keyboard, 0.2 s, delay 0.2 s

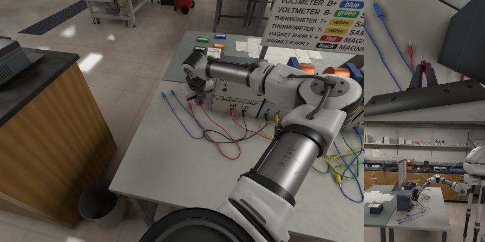R 77 525 574, 16 95 26, 93 -23 29, 12. Base. Head 12 49. Camera 594, 0 75 66, 100 0 0

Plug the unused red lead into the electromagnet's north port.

> d20 r14 s36 e3 j2 x12
